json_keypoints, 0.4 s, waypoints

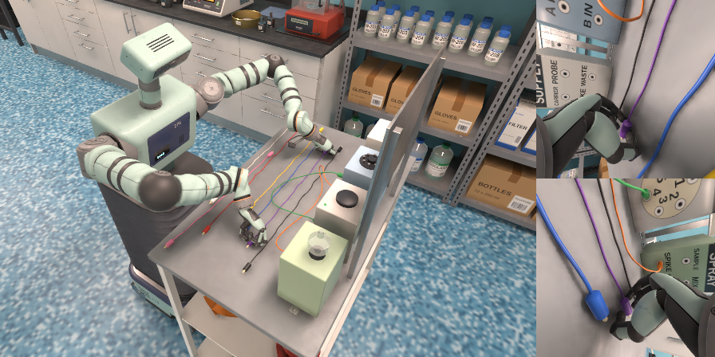R 510 -100 0, 1 -50 -87, 100 0 1, 12, tips 14 22 90, 15 57 91, 5 36 62. L 507 432 0, 0 51 -86, -100 -2 -1, 12, tips 14 -22 90, 14 -57 91, 5 -37 62. Base. Camera 886 -606 864, -39 62 -68, 84 54 1
{"right": {"points": [508.8, -39.5, 103.5, 493.7, -99.6, -0.4, 525.5, -99.5, -0.3], "thumb": [14.1, 22.2, 89.7], "index": [14.6, 56.8, 90.7], "middle": [5.1, 36.3, 62.4]}, "left": {"points": [507.6, 370.6, 103.3, 491.4, 431.4, -0.1, 523.0, 432.0, 0.1], "thumb": [14.3, -22.4, 89.8], "index": [14.3, -56.7, 91.1], "middle": [5.3, -36.6, 62.0]}, "base": [0.0, 0.0, 0.000]}

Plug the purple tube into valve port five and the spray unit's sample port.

{"right": {"points": [509.3, -39.1, 101.2, 499.7, -99.2, -2.7, 519.7, -99.2, -2.6], "thumb": [15.9, 33.5, 86.6], "index": [16.4, 46.6, 87.5], "middle": [5.1, 36.3, 58.3]}, "left": {"points": [507.8, 370.8, 100.5, 492.0, 431.4, -3.0, 521.9, 431.9, -2.9], "thumb": [14.2, -24.5, 91.0], "index": [14.3, -54.6, 92.1], "middle": [5.3, -36.4, 61.9]}}
